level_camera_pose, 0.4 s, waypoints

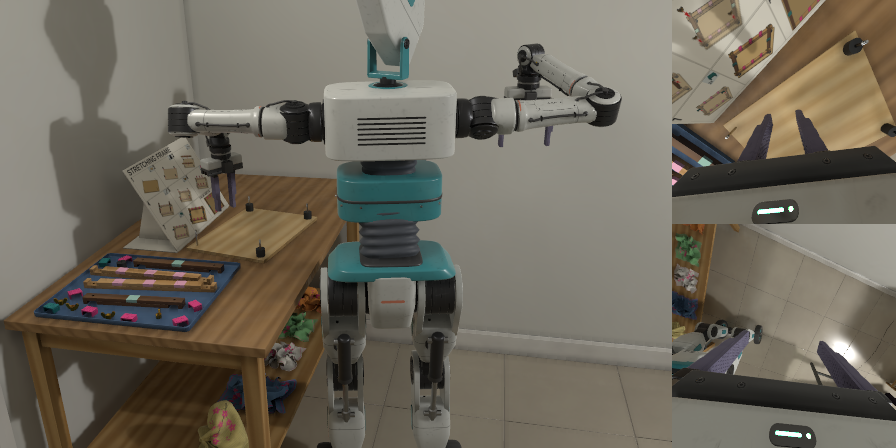R 555 546 1974, 0 100 0, 100 0 0, 128. L -384 758 2062, 0 100 1, 76 0 65, 44. Base. Camera 1623, -1 38 93, 100 3 0
R639637744500600500600500500128 L404690766500600501576500565044 B500500500

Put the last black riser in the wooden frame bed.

L381690732500600500595500530044
